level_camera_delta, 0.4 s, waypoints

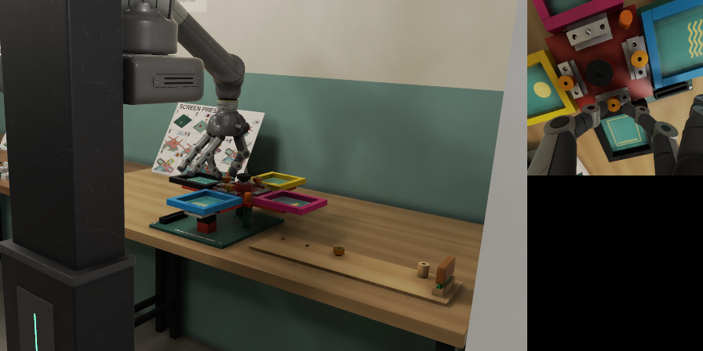R -94 330 1471, 0 100 0, -83 0 -55, 23, tips 0 -24 176, 30 125 157, 0 22 178, -30 125 157. Base. Camera 1267, 1 22 97, 100 -5 0

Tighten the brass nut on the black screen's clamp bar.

R502498499500400500501t500500500i500500500m500501500r500499500 B500500500
